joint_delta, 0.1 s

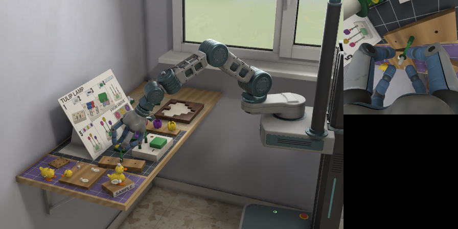R joints -22 -21 45 78 13 26 -76, 706 411 110, 51 18 -84, -33 94 0, 36, tips 0 -27 158, 28 0 157, 0 28 157, -28 0 158. Torso joints 584. Base. Camera 56 1842 967, 26 -87 -42, -96 -28 -2

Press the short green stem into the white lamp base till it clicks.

R500500500501500498501501t500500500i500500500m500500500r500500500
